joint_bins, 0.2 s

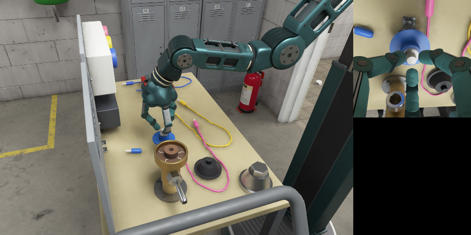R joints 12 29 69 -11 -66 -160, 572 -116 97, -9 5 -100, -86 50 10, 21, tips 0 -19 152, 16 10 153, -16 9 153. Torso joints 817. Camera 781 454 583, -32 -73 -60, -92 39 3

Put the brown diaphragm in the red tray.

125 126 158 126 106 126 37 128 127 128 128 128 128 128 128 128 128
